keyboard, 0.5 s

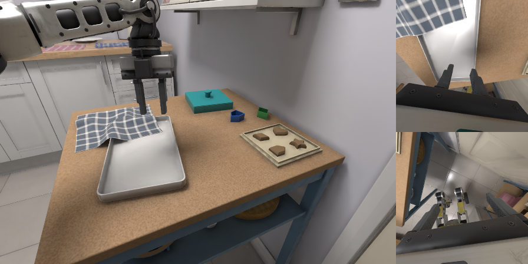R 323 96 89, 0 100 0, 89 0 -47, 110. L -108 199 434, 4 98 -19, 100 -5 -4, 40. Base. Head 28 31. Camera 328, 0 52 85, 100 0 0

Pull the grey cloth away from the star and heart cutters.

L> a74 f39 w67 k5 q10 j1
